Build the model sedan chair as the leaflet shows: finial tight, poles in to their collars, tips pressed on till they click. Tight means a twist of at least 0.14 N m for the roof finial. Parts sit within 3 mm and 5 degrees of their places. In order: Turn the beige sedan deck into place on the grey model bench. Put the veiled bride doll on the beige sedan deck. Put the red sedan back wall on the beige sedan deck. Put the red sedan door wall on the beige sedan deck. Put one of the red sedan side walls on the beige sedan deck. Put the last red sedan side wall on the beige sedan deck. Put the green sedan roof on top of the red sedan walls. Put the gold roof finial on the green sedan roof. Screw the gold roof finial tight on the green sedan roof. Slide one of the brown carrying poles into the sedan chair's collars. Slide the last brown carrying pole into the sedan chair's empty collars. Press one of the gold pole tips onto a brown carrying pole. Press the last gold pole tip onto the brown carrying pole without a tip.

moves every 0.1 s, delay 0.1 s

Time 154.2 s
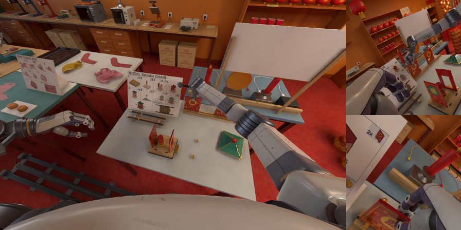C551 R540646403500600500526500597002t515538624i524555626m506555625r490542558l478541553e579589309 L416602309547588511437542435023t515472624i524434625m506434626r490460566l479461560e378596213 E500551

hold
R500492499
R499484499500498500500
R497477496500493500500
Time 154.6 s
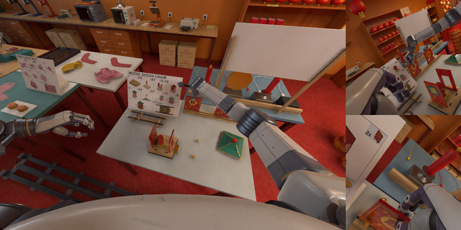C551 R540644402500600500526500597002t515538624i524555626m506555625r490542558l478541553e580589309 L416602309547587511437542435023t515472624i524434625m506434626r490460566l479461560e378596213 E500551

R494477492500486500500
R490478488500478500500
R487481485500472500500
R486484483500469500500e522493495
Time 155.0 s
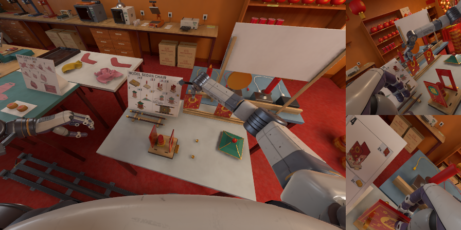C551 R537635399500600500505500600002t515538624i524555625m506555625r490542558l478541553e585587308 L416602309547587511437542435023t515472624i524434625m506434626r490460566l479461560e378596213 E500551

R485486482499468501500e520492495
R484486482499468501500e516492496
R483488481500467501500
R483489481500467500500 L500500500
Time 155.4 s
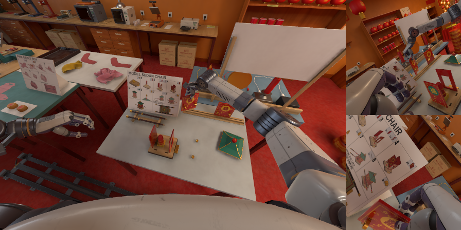C551 R531630392500600499463501593002t515538624i524555625m506555625r490542558l478541553e593584306 L416602309547587511437542435023t515472624i524434625m506434626r490460566l479461560e378596213 E500551

R484490481500467500500
R483490480500467501500
R483492480499467501500
R482493479499467500500
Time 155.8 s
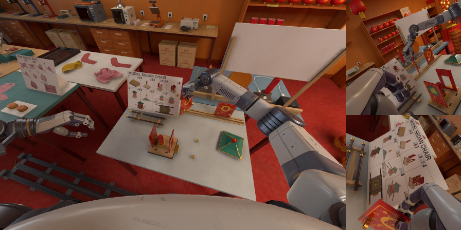C551 R525626384500600500427500568002t515538624i524555625m506555625r490542558l478541553e595583306 L416602309547587511437542435023t515472624i524434625m506434626r490460566l479461560e378596213 E500551

R482494479500467500500
R482496479500467500500
R482498479499467500500
R482499479499467500500
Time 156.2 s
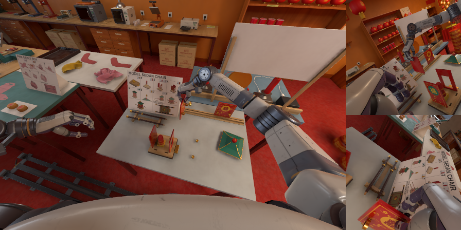C551 R518624376500600500405500530002t515538624i524555625m506555625r490542558l478541553e592583307 L416602309547588511437542435023t515472624i524434625m506434626r490460566l479461560e378596213 E500551

R482501479500467501500
R482502479500468501500
R482503479500467500500e476496510
R482504479499467500500e474494510
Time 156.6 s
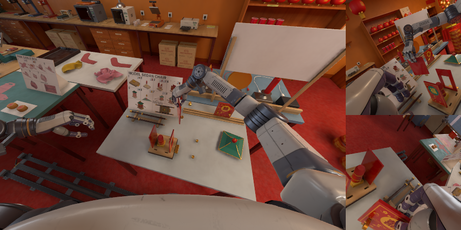C551 R511625368499600500401499487002t515538624i524555625m506555625r490542558l478541553e585583310 L416602309547588511437542435023t515472624i524434625m506434626r490460566l479461560e378596213 E500551

R482505480499467500500
R482506479499467500500
R482505480500468500500
R483506480500468500500
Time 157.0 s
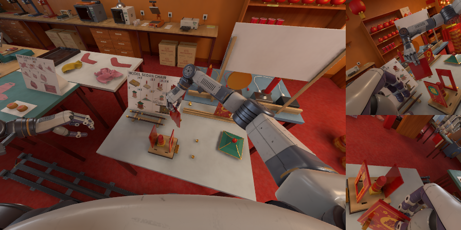C551 R504627360500600499416499445002t515538624i524555625m506555625r490542558l478541553e574581313 L416602309547588511437542435023t515472624i524434625m506434626r490460566l479461560e378596213 E500551

R483507480500468500500
R483509480500467500500
R483510480500468500500
R485511480500472500500
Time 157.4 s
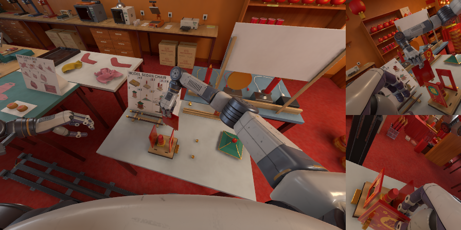C551 R498630352499600499447499415002t515538624i524555625m506555625r490542558l478541553e562580315 L416602309547588511437542435023t515472624i524434625m506434626r490460566l479461560e378596213 E500551

R487513480500478499500
R490513482500485499500e488503498
R493513484500491500500e495504499
R496509489
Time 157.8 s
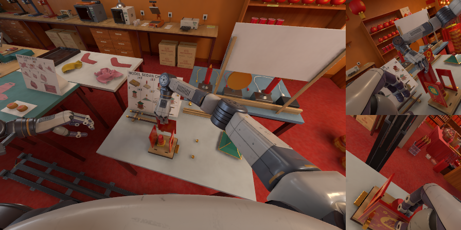C551 R493635345500600500472500404002t515538624i524555625m506555625r490542558l478541553e553581314 L416602309547588511437542435023t515472624i524434625m506434626r490460566l479461560e378596213 E500551

R498507492499499500500
R499503497
hold
hold
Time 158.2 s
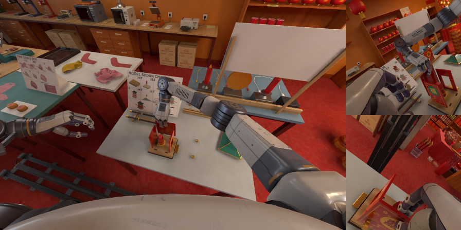C551 R492637342500600499474499403002t515538624i524555625m506555625r490542558l478541553e553583314 L416602309547588511437542435023t515472624i524434625m506434626r490460566l479461560e378596213 E500551

hold
hold
R498502495499501501500
R496505491499502502500
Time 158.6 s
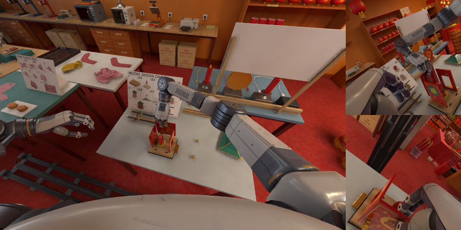C551 R492637342500600498474499403002t515538624i524555625m506555625r490542558l478541553e553583314 L416602309547587511437542435023t515472624i524434625m506434626r490460566l479461560e378596213 E500551

R496506492499502502500
R498504496
R499502498499501501500
hold
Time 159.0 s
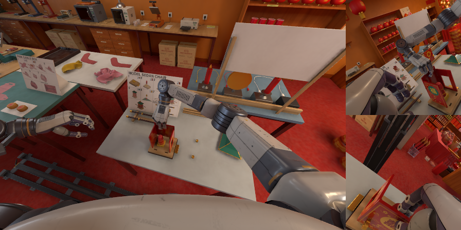C551 R491639339498600498472497404002t515538624i524555625m506555625r490542558l478541553e554585313 L416602309547587511437542435023t515472624i524434625m506434626r490460566l479461560e378596213 E500551

R500500500
hold
hold
hold
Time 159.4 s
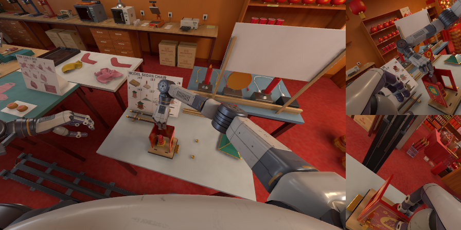C551 R491639339498600497472496404002t515538624i524555625m506555625r490542558l478541553e555585313 L416602309547587511437542435023t515472624i524434625m506434626r490460566l479461560e378596213 E500551

hold
hold
hold
hold
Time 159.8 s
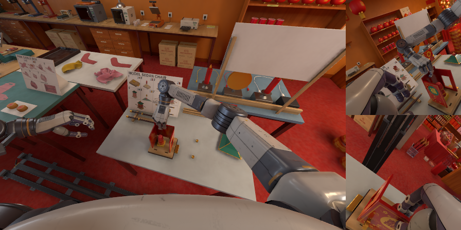C551 R491639339498600497472496404002t515538624i524555625m506555625r490542558l478541553e555585313 L416602309547587511437542435023t515472624i524434625m506434626r490460566l479461560e378596213 E500551

R500501500
R500503500
R500505500
R500505500
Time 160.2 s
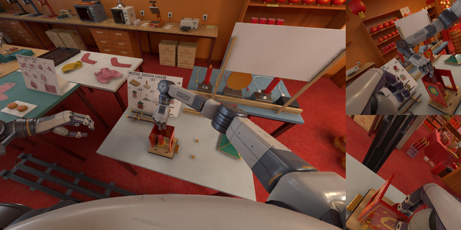C551 R491640339498600497472496404002t515538624i524555625m506555625r490542558l478541553e554585313 L416602309547587511437542435023t515472624i524434625m506434626r490460566l479461560e378596213 E500551

R500505500
R500505500
R500505500t500507498
R500505500
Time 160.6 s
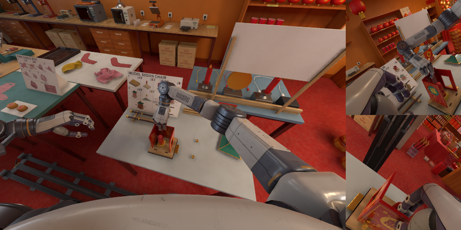C551 R491642339498600497472496404002t515538624i524555625m506555625r490542558l478541553e554586312 L416602309547587511437542435023t515472624i524434625m506434626r490460566l479461560e378596213 E500551

R500505500
R500504500
R500503500
hold
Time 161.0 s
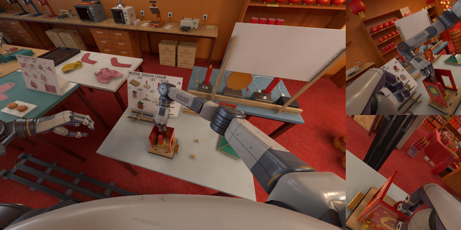C551 R490644339498600497472496404002t515538624i524554625m506555625r490542558l478541553e553587312 L416602309547587511437542435023t515472624i524434625m506434626r490460566l479461560e378596213 E500551

hold
Rt500505499i499497499
Rt500502500i500499500m500499500
Rt500499500i500501500m500501500
Rt500497500i500503500m500503500
Rt500495500i500505500m500506500
Rt500490500i500511500m500510500r500500502l500499502
Rt500493500i500509500m500508500l501498503
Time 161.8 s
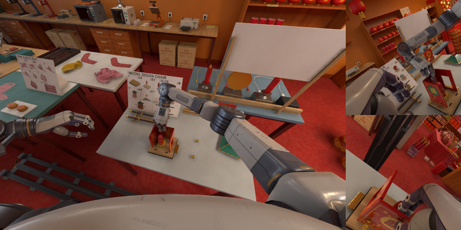C551 R491644339498600497472496404010t514534625i524558626m506560626r490542558l478541553e553587312 L416602309547587511437542435023t515472624i524434625m506434626r490460566l479461560e378596213 E500551

Ri500506500r500498506l501498503
Rr500499505l501499503
Rr500499505l500500502
Rr500500502
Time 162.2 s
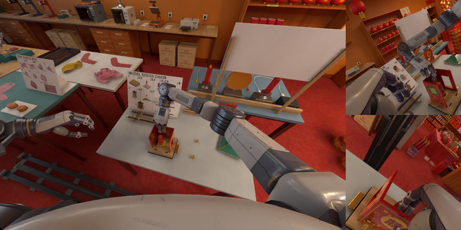C551 R491644339498600497472496404023t514528625i524566626m506566625r490540563l479538557e553587312 L416602309547587511437542435023t515472624i524434625m506434626r490460566l479461560e378596213 E500551

Rr500500502l500500501
Rl500500501
Rl500500501
Rl500501501
hold
R501491500
R501475500
